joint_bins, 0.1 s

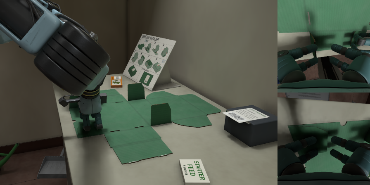R joints 49 43 -94 117 52 -57 -13, 306 -46 9, 0 33 -94, -1 94 33, 30, tips 19 -23 109, 19 23 109, -19 23 109, -19 -22 109. L joints 57 53 -93 129 -122 68 -10, 305 100 71, 1 -22 -98, 1 -98 22, 27, tips 19 23 109, 19 -21 108, -19 -21 108, -19 23 109. Torso joints 743. Base. Camera 193 -816 391, 33 88 -33, 94 -35 1

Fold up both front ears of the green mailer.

128 128 128 128 128 129 128 69 128 128 128 128 128 128 128 128 128 128 128 128 121 124 126 119 124 115 124 80 128 128 128 128 127 128 128 127 128 128 128 128 128 128 128 128
